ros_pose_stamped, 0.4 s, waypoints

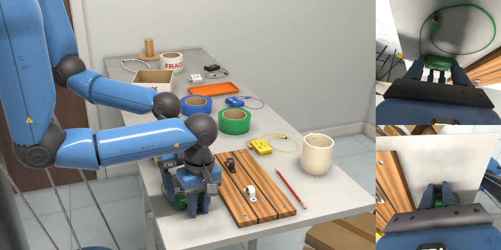R 382 -223 13, -1 4 -100, -99 -15 0, 22. L 368 -162 21, 7 -46 -88, 99 15 0, 64. Base. Camera 156 -890 625, 26 84 -48, 95 -30 -1
right_pose: {position: {x: 0.3822, y: -0.2230, z: 0.0128}, orientation: {x: -0.757, y: 0.653, z: 0.017, w: 0.015}}
right_gripper: {position: 0.0224}
left_pose: {position: {x: 0.3681, y: -0.1619, z: 0.0209}, orientation: {x: 0.633, y: 0.735, z: -0.158, w: 0.182}}
left_gripper: {position: 0.0642}
base: {forward: 0.0000, left: 0.0000, turn_left: 0.000}

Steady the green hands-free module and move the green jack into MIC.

right_pose: {position: {x: 0.3796, y: -0.2077, z: 0.0128}, orientation: {x: -0.758, y: 0.652, z: 0.019, w: 0.017}}
right_gripper: {position: 0.0004}
left_pose: {position: {x: 0.3690, y: -0.1625, z: 0.0208}, orientation: {x: 0.634, y: 0.735, z: -0.157, w: 0.181}}
left_gripper: {position: 0.0542}
